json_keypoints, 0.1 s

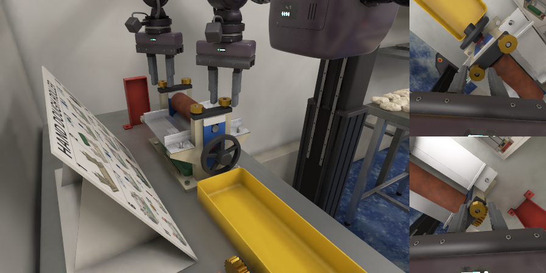R 472 -124 199, 0 0 -100, 63 -78 0, 37. L 404 75 198, 0 0 -100, 62 -79 0, 37. Base. Camera 696 526 391, -42 -78 -47, -88 48 -1
{"right": {"points": [472.1, -124.1, 319.1, 454.4, -101.6, 199.1, 490.1, -145.8, 199.0]}, "left": {"points": [404.3, 75.3, 318.3, 421.9, 53.2, 198.3, 386.9, 97.8, 198.3]}, "base": [0.0, 0.0, 0.000]}

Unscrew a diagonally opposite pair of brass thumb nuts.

{"right": {"points": [471.2, -124.4, 318.4, 464.8, -104.7, 198.4, 478.0, -143.3, 198.3]}, "left": {"points": [403.5, 75.9, 317.7, 409.9, 56.8, 197.7, 397.2, 95.5, 197.8]}, "base": [0.0, -0.1, 0.000]}
